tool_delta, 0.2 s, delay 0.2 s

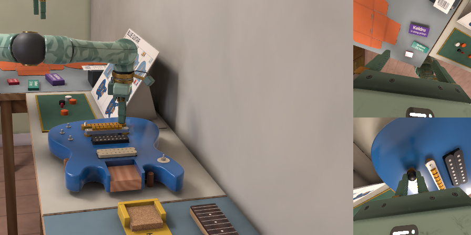R -138 540 1464, 0 100 0, -1 0 -100, 22. L -564 335 2123, 0 100 0, 47 0 -88, 110. Base. Camera 627, 2 34 94, 100 -7 0

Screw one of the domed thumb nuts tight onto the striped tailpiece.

R500499500500500614494 L500500500500500500500 B500500500
